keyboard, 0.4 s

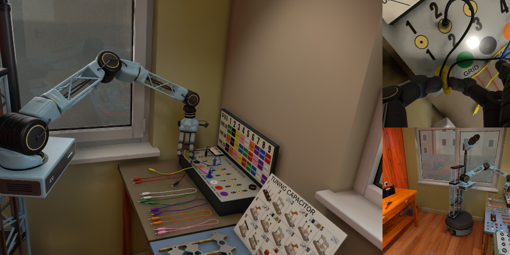R 51 756 1684, 7 100 -7, -24 -5 -97, 6, tips 0 -18 158, 30 95 176, 0 11 162, -30 106 171. Base. Camera 1631, 3 35 94, 100 -8 0

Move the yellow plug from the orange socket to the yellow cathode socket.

> a1 f5 x6
